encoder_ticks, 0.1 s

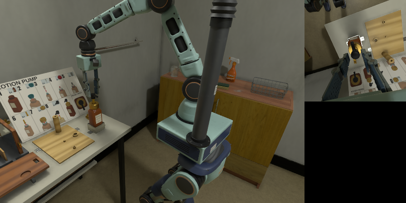R joints -19 25 11 94 -6 61 27, 476 235 231, 1 0 -100, -9 100 0, 37. Torso joints 359. Camera -319 672 622, 59 -67 -45, -73 -68 4
1829,2327,2177,3121,1984,2746,2355,37,359

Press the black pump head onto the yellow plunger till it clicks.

1828,2297,2181,3107,1991,2790,2356,37,359
